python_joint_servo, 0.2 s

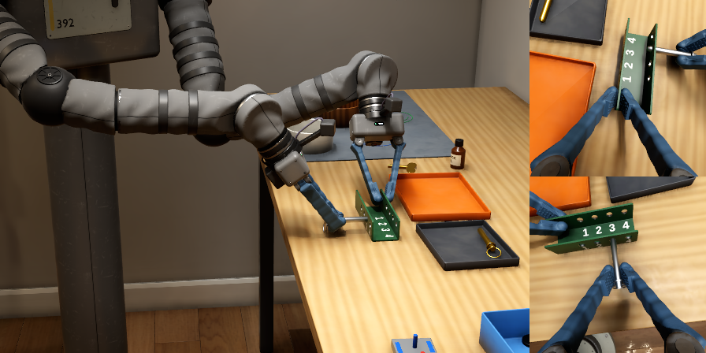R joints 64 -4 -81 61 77 -60 18, 610 229 27, 27 52 -81, 88 -47 0, 9. L joints 33 -11 47 101 133 133 61, 579 368 27, 50 -27 -82, -48 -88 0, 2. Camera 1744 -670 667, -78 51 -36, 55 83 0
right.servo_j([1.121, -0.073, -1.405, 1.059, 1.346, -1.040, 0.311])
right.gripper.move(0.009)
left.servo_j([0.572, -0.200, 0.823, 1.764, 2.327, 2.321, 1.062])
left.gripper.move(0.002)

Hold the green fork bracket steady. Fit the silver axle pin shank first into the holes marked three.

right.servo_j([1.129, -0.153, -1.391, 0.927, 1.365, -1.019, 0.244])
right.gripper.move(0.000)
left.servo_j([0.572, -0.199, 0.822, 1.764, 2.327, 2.322, 1.061])
left.gripper.move(0.000)
